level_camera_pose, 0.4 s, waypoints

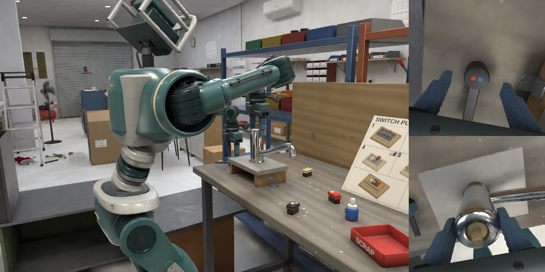R 209 238 1284, 0 100 -1, 41 -1 -91, 54. L 124 383 1467, 1 100 0, 40 0 -92, 66. Base. Camera 1232, 0 19 98, 100 3 0
R552560571500600499541499409054 L531596617501600500540500408066 B500500500

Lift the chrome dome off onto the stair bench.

R552553571500600499541499409044 L532579614501600500480500402066
